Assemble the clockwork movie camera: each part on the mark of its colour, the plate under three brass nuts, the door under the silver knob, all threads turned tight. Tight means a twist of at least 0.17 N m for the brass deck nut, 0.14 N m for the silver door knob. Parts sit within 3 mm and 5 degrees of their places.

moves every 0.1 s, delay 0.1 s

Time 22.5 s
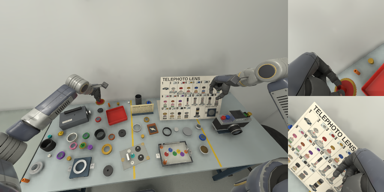C545 R585600351500600500473500596015t515526624i515568626m506543574r490540566l479539559e617586263 L429630375500600500511500401002t515467624i516445625m507455563r490458556l478459551e391590282

hold
hold
hold
hold
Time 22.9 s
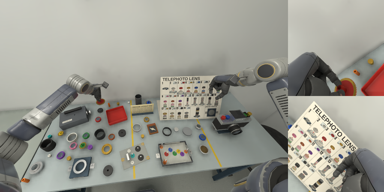C545 R585600351500600500473500596015t515526624i515568626m506543574r490540566l479539559e617586262 L429630375500600500510500401002t515467624i516445625m507455563r490458556l478459551e391589281

hold
L509499492500504500500
L520500486500508500500
L532501478500512500500
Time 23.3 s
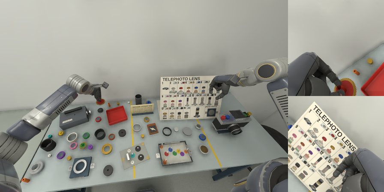C545 R585600351500600500473500596015t515526624i515568626m506543574r490540566l479539559e617586263 L432630373500600500506500400002t515467624i516445625m507455563r490458556l478459551e391591280

L540500472500515500500t502489496r500499499l500499500e500506496
L544501469500517500500e500504497
L544501468500517500500e502505499
L543502469500517500500e504505501
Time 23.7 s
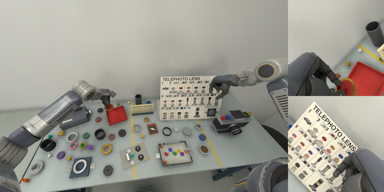C545 R585600351500600500473500596015t515526624i515568626m506543574r490540566l479539559e617586263 L449631361500600500483500401001t515466624i516445626m507455563r490457556l478458551e391593279

L543503470500517499500e506505503
L543503470500517499500e507504505
L543503469500517500500e510504508
L543504469499517500500e511504509
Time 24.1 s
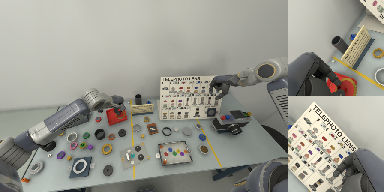C545 R585600352500600500473500596015t515526624i515568626m506543574r490540566l479539559e617586263 L469633348500600501458500409001t515466623i516445626m507455563r490457556l478458551e394595280

L544504469499517499500e513503511
L543505469500516499500e514503512
L542506469500516500500
L543506469500517500500
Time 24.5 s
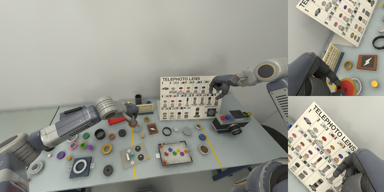C545 R585600352500600500473500596015t515526624i515568626m506543574r490540566l479539559e617586263 L488635334500600500437500422001t515466623i516445626m507455563r490457556l478458551e400597286

L543507470500517500500
L542509470500517499500e523503514
L542511470500516499500e525502514
L541513470500516499500e528504513
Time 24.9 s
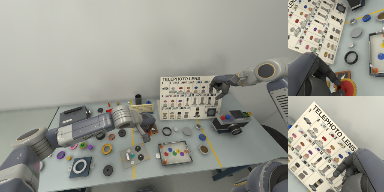C545 R585600352500600500473500596015t515526624i515568626m506543574r490540566l479539559e617586263 L507639321500600500419500442001t515466623i516445626m507455563r490457556l478458551e411598292

L540515470500516500500e529505512
L536519474500514500500e528506509
L530521478500512499500e524507505
L519522485500508499500e516508500
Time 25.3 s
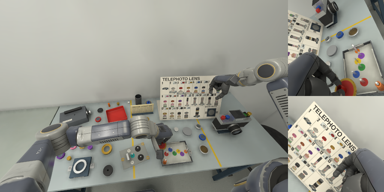C545 R585600352500600500473500596015t515526624i515568626m506543574r490540566l479539559e616586263 L524647309499600500408499461001t515466623i516445626m507455563r490457556l478458551e423601296

L510520491500504499500e509508497
L503511496
L499503498
L499499499
